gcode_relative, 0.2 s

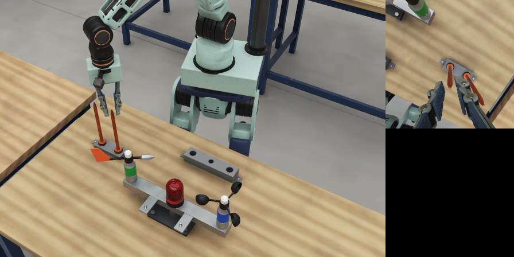R 366 -255 214, 0 1 -100, 47 -88 0, 24. Base. Camera 1316 259 1173, -68 -18 -71, -25 97 0

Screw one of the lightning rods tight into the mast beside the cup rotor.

G91 G1 X0.4 Y0.2 Z-31.7
